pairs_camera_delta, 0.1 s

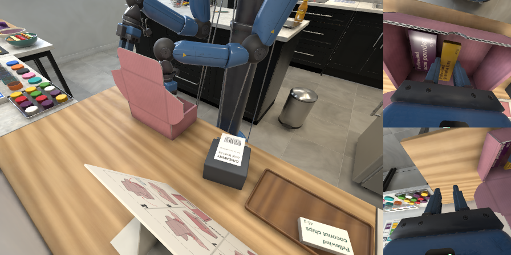R -292 -305 782, -32 89 32, 79 44 -43, 30. L -116 -75 730, -12 82 56, 79 42 -44, 33. Base. Camera 1293, 2 -74 -68

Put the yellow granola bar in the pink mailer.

R: position x=+0 y=+0 z=+0 | L: position x=+1 y=+17 z=+16 rotation rx=+0.0 ry=-0.1 rz=+0.2 grip=-2 | base forward=+0 left=+0 turn_left=+0.0
